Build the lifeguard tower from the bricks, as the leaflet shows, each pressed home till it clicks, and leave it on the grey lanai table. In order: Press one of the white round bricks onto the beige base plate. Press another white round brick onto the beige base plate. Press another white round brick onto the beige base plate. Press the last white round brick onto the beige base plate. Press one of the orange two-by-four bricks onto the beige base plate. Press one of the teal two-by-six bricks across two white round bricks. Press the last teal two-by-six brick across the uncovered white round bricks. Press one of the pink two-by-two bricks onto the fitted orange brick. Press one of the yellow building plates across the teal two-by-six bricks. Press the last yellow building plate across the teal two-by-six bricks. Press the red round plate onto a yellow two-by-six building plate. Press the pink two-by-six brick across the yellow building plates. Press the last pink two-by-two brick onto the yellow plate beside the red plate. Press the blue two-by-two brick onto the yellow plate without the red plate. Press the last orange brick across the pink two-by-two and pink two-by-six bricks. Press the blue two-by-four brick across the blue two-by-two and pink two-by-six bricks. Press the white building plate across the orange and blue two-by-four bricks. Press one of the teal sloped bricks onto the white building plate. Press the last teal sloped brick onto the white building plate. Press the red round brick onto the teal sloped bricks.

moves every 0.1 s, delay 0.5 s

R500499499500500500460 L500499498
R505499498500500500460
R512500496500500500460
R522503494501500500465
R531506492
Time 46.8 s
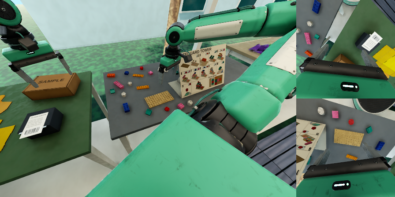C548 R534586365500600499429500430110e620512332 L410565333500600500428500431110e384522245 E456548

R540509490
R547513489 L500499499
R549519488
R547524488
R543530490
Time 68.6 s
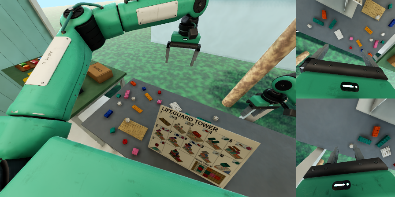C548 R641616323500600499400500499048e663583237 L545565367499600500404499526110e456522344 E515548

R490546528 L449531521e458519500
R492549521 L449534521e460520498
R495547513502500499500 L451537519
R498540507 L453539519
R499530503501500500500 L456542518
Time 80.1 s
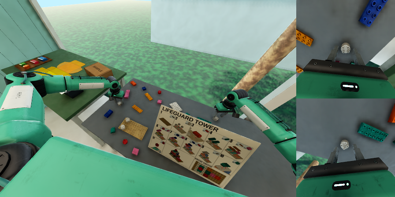C548 R633658347500600500400500499048e650603256 L446664383500600500403500523049e384567326 E515548

L500499499500500500460
L500499499500500500460
hold
hold
hold
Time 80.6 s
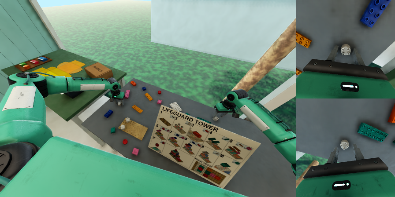C548 R633659347500600500400500499048e650603256 L446667383500600500403500523049e384568327 E515548

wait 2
L499491499
L500482498
L503473494500502500500
L509468488500504500500
L519471475500507500500
L528480462500510501500
L533488456500512501500e505494505
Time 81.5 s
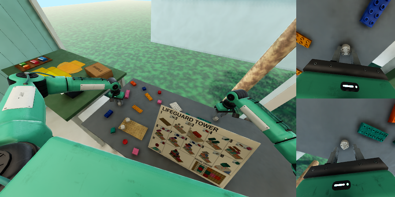C548 R633659347500600500400500499048e650603256 L446666383500600500403500523030e384568327 E515548

L534492455499512500500
L534496454499512500500
L534499454500511500500
L534503454500511500500
L533506455499512500500e523506517
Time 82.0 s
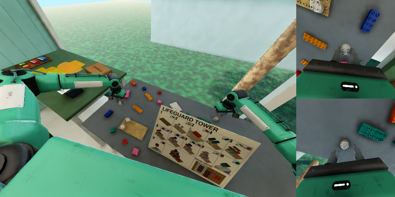C548 R633659347500600500400500499048e650603256 L454652373500600501405500532030e381563324 E515548

R500499499 L529510461499511499500e524508516
L524514469500509499500e523510514
L514518481500506500500
L505519491
L500516497
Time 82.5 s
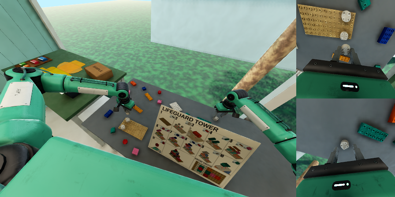C548 R633658347500600500400500499048e650603256 L473650348499600501415499553030e387564330 E515548

L499509500
L499504500
L500502500
hold
hold
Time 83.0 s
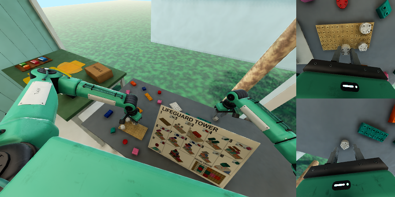C548 R633659347500600500400500499048e650603256 L483659334500600500423500564030e397569336 E515548

hold
hold
hold
hold
L500500500
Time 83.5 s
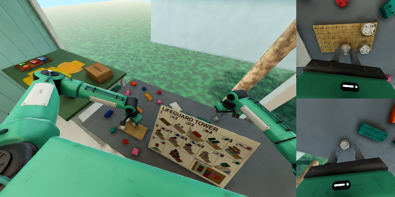C548 R633659347500600500400500499048e650603256 L483662334500600500423500564030e397571336 E515548

L500501501
L500503502500501500500
L501505502
L501505501
L501505501
L501506501
L500509500
L500511499
L499511499
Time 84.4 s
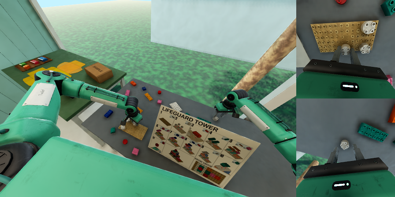C548 R633659347500600500400500499048e650603256 L484664335500600500424500565030e398572336 E515548

L499512499
hold
hold
L499506499
L499500499500500500518
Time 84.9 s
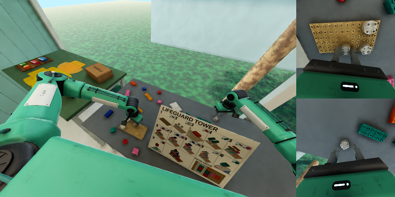C548 R633659348500600500400500499048e650603257 L484665337500600500424500565030e399573337 E515548

L499499499
hold
hold
R500500499 L499497498
R501507500 L500491499
R502514500 L501483500e500489502
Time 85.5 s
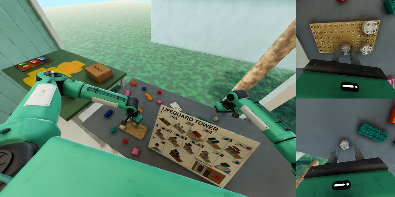C548 R633659348500600500400500499048e650603256 L484665336500600500424500565036e398573336 E515548

R502515499 L505475504500505500500
R501513499 L511470509500511500500
R500508500 L521474518500518500500
R499505500500500500460 L530483526500523500500
R499502500500500500460 L535491530500526500500e536493517
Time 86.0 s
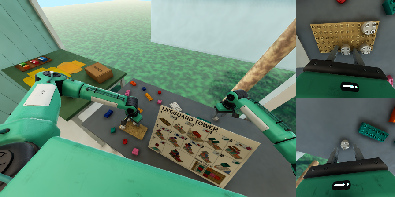C548 R634660348500600500400500499048e650603256 L484663336500600500424500565048e398572336 E515548

R500500499500500500460 L535496530500527500500e538494516
L530498526501524500500
L524500520501520500500
L517500514500514500500
R499499499500500500469 L510500509500509499500
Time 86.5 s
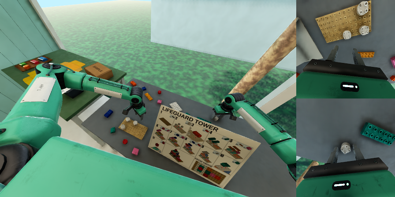C548 R634666348500600500400500499048e649605256 L493651344500600500443500582048e405564341 E515548

L504500504501505499500
hold
hold
R499499500
hold
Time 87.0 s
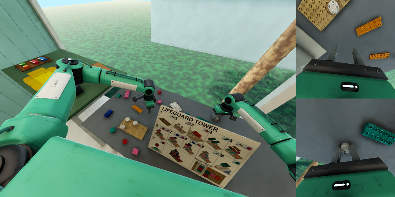C548 R634666347500600500400500499030e648605256 L508650357500600500480500598048e421563347 E515548

hold
hold
hold
hold
hold
R499498499
